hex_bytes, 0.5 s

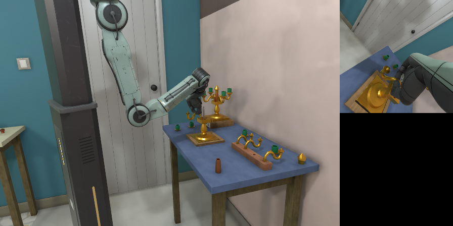R 134 309 1169, 24 96 16, -36 -7 93, 0, tips 22 43 128, 25 65 131, 8 54 76, -14 52 68. Base. Camera 470, -1 25 97, 100 5 0

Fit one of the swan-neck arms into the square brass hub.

80E7FE838800800800FEA7D76F48967BF90D8B0800800800800800800800800800
